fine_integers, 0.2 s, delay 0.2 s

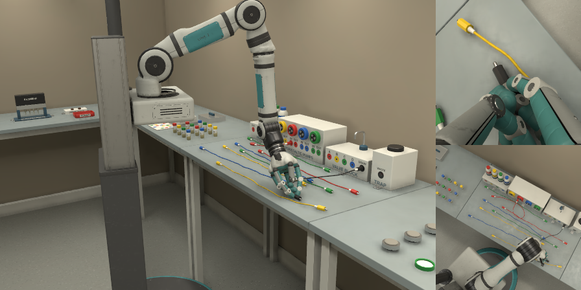R 472 -230 14, 11 -63 -77, -13 75 -64, 20, tips 0 30 92, 9 -3 148, -4 -9 129, 7 -13 111, -9 -2 148. Base. Camera -124 -1477 578, 25 93 -27, 96 -27 -3
47172,-22967,1374,-2464,28906,-10537,1985,0,2962,9171,916,-250,14794,-378,-894,12922,717,-1254,11111,-907,-231,14763,0,0,0

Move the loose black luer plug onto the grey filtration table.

47150,-22954,1553,-2469,28920,-10514,2505,0,2719,9804,404,-64,14487,-877,-1282,12260,1091,-1438,10361,-212,-88,14368,-6,0,0
